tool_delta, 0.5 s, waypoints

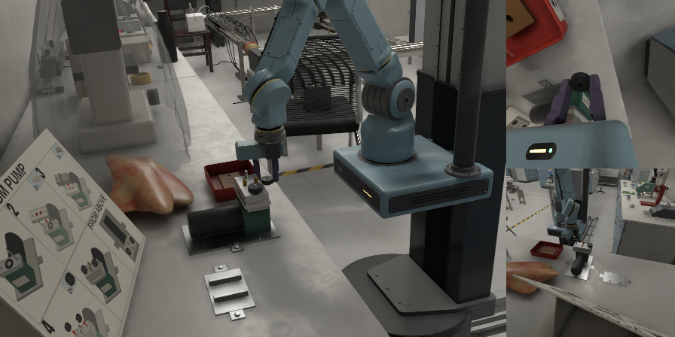R 7 500 1104, 1 100 0, 100 -1 8, 28. Camera 570, -3 40 92, 100 8 0

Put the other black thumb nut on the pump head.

R480475418500500411472
